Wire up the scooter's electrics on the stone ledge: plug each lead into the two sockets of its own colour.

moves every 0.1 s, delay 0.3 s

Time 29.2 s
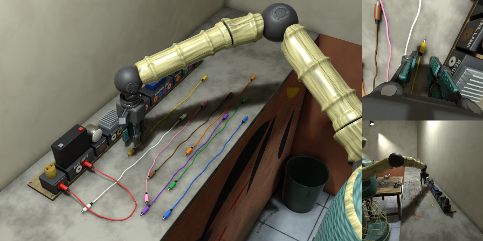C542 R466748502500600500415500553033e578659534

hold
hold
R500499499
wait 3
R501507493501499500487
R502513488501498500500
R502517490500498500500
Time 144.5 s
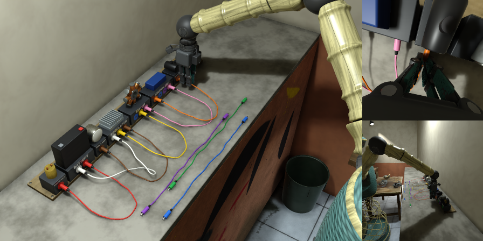C542 R512749582500600500555500583010e605636531

hold
hold
R496499503
R501499500502500503510
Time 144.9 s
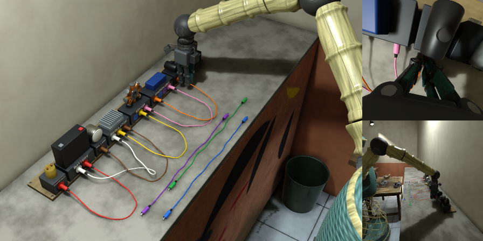C542 R510749583501600499555500584010e603637531

R501499499e510497501
R501499498
R502499499
R503498500
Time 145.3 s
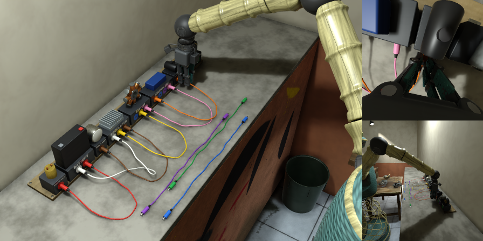C542 R510749583500600500555500584019e604636531

R504490498
R507482494500502500513
R515479483500509500500
R523483471500517500500
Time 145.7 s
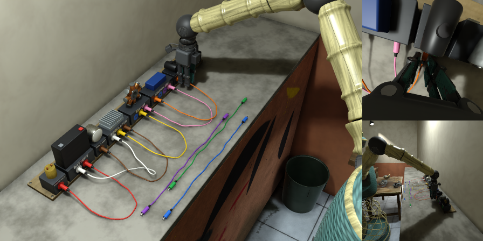C542 R511749583499600501555500584020e606636532

R525490465500526499500e513468476
R523498463500533499500
R521503463499537500500
R521503464499537500500
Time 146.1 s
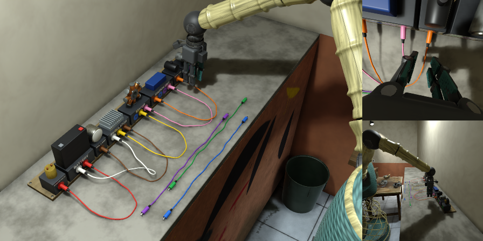C542 R519741574499600501569500572033e612627526

R522502463499537499500e493472464
R522501463499536499500
R521502464499536500500
R521502464499536500500
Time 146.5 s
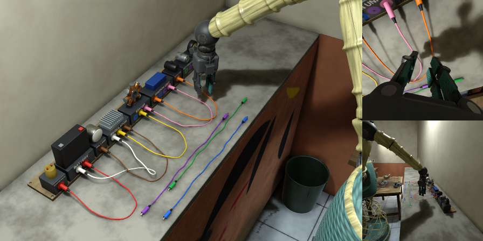C542 R529742556499600501598500519033e612610508

R520503465499534499500
R519505467499530499500e490485466
R515508475500520500500e494491478
R511509483500511500500
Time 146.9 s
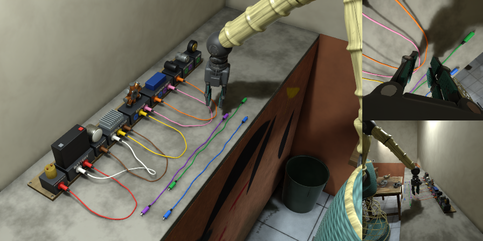C542 R538743541500600501594500466033e607599490

R506508490499505500500
R503506494
hold
hold
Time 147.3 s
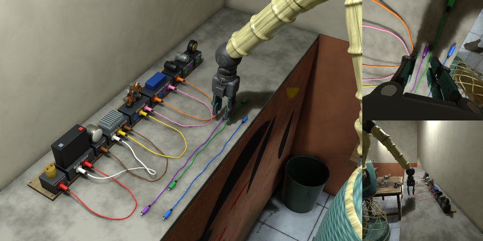C542 R543747533500600501585501447033e604597484

R500500499
hold
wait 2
R500499500500500500487
hold
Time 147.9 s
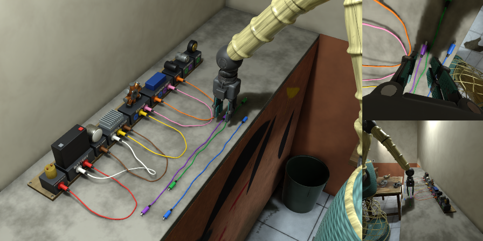C542 R544748532500600500585500447033e604597484

hold
R500500499
R499505501
R498513505500501500500
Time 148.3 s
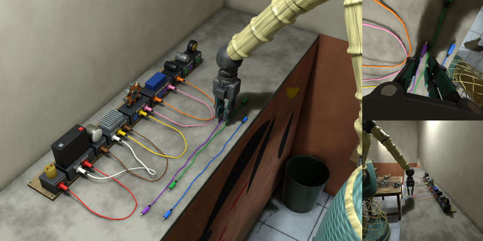C542 R544748532500600500585500447020e604597484

R498518507
R499517504
R500511500
hold
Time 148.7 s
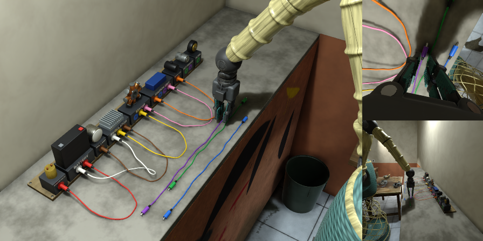C542 R543751533500600500584500446020e602598485

R500502499501500500480
hold
R499502500500500500500
hold
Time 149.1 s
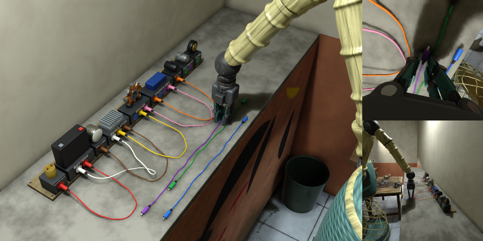C542 R543755534500600500584500446020e599601488

hold
hold
R499490500
R499479504500497501500
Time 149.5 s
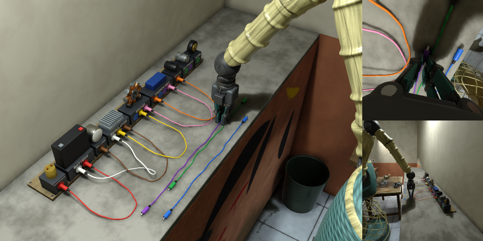C542 R543755534501600500584500446010e598601487

R497473518500486500500e525497510
R495474533500475500500e530505527
R492480546500468500500e530513539
R491488551500464499500e527521545
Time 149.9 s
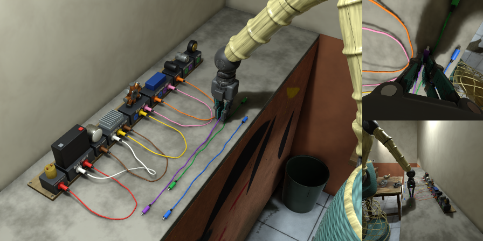C542 R542748537500600501589500454010e605599488

R490491551501462500500e524526546
R490493550501462500500e521529544
R491496550501463500500e518532543
R491499551501463500500e516535542
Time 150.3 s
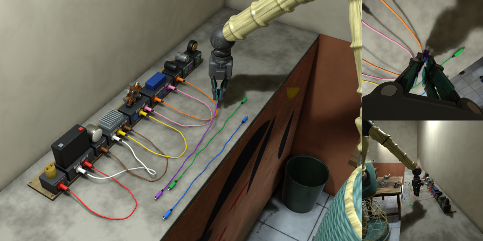C542 R539742555501600500600499497010e614604502

R490501552501462501500
R490502550501463501500
R490506542501469501500
R490510533502476501500
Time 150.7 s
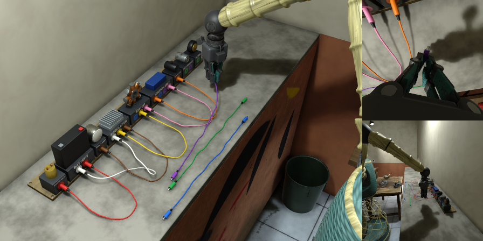C542 R535740578500600500585500552010e623619521

R490514521502486500500
R490514509501495500500
R491510503e492510505
R493504501
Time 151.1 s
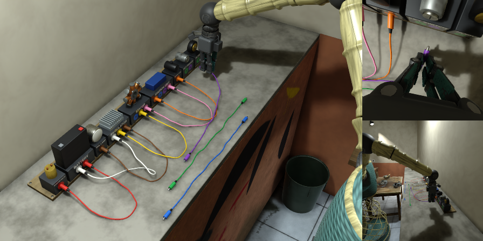C542 R531745597500600501555500583010e622635535

hold
hold
hold
hold
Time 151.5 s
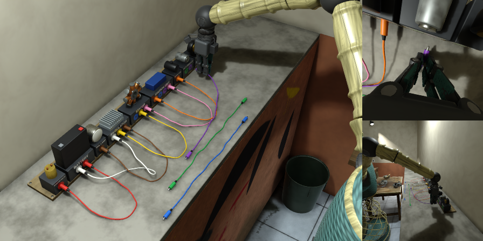C542 R529748598499600501555500584010e620638537

hold
R495499503
R491499505
R490500505
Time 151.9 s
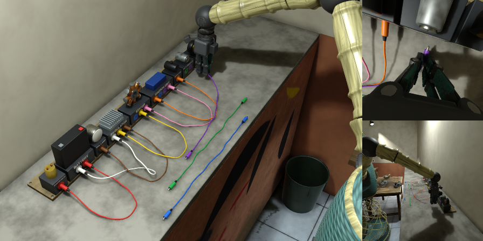C542 R528748598499600501555500584010e620638537

R491500505
R492499504
R493499503
R493498502
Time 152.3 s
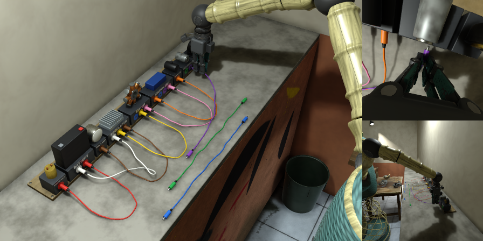C542 R525748600500600501555500584010e616640537

hold
hold
R494499503
R491499504
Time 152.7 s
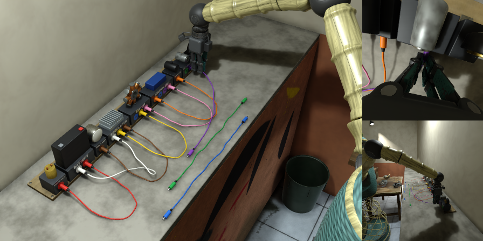C542 R524748601500600500555500583010e613641538

R489499505501500502500
R489499506
R489499506
hold
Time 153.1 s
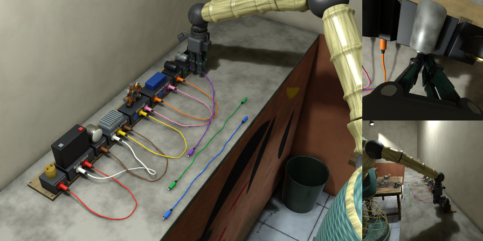C542 R523748602501600500555500583010e612642538

hold
R495499502
R500499500502500503510
R501499499
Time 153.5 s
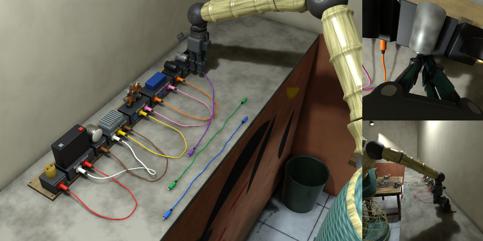C542 R523748602501600499555500583010e611643538

hold
hold
R503497500501500500512
R506488498
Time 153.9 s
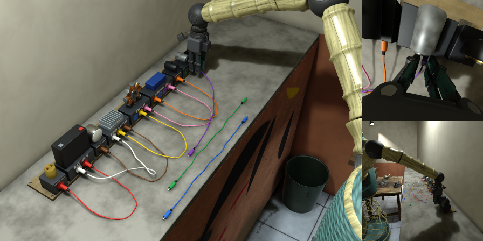C542 R522748602499600500555500584020e613642538

R507479492500499500500e515489497
R508478473500491500500e523485495
R507485454500482500500
R502494441500475499500
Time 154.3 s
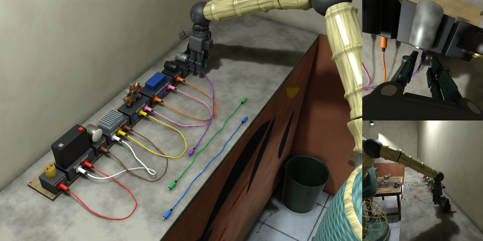C542 R524745602499600501555500584032e614640537

R496499436500470499500e515488493
R493503435499468499500e512493496
R493503435499468499500e508494497
R493503434499467499500e505495497
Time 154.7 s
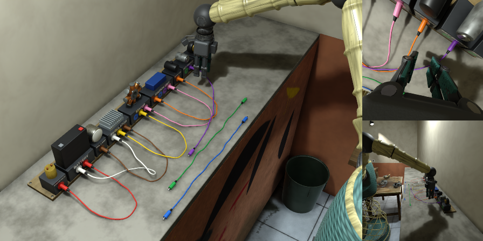C542 R525740578499600501522499597032e626631533

R492502434499467500500e502496497
R493503434499468500500e499497497
R493503434500468499500e495498498
R493504434500467499500
